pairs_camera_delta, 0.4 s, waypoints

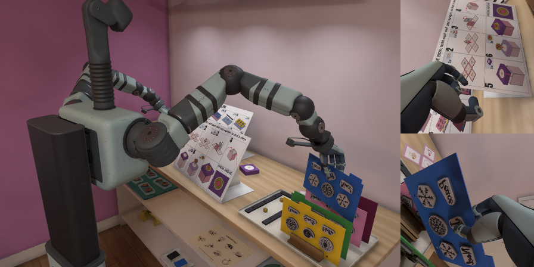R 421 130 929, 17 97 15, 79 -22 56, 2, tips 16 31 104, 17 47 105, 4 44 105, -10 43 101. L -147 -32 1497, 14 89 43, -95 0 31, 15, tips 14 -20 90, 14 -59 91, 5 -36 62, -9 -33 56. Base. Camera 690, 0 -94 -34

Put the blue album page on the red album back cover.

R: position x=-58 y=-69 z=-26 rotation rx=+7.4 ry=-6.2 rz=+7.4 grip=-2 thumb thumb_x=-1 thumb_y=+30 thumb_z=-16 index index_x=-1 index_y=-21 index_z=-10 middle middle_x=+1 middle_y=-10 middle_z=-5 ring ring_x=+0 ring_y=-1 ring_z=-1 | L: position x=+0 y=+0 z=+0 grip=-1 thumb thumb_x=+1 thumb_y=+0 thumb_z=+0 index index_x=+0 index_y=+0 index_z=+0 middle middle_x=+0 middle_y=+0 middle_z=-1 ring ring_x=+0 ring_y=+0 ring_z=+0
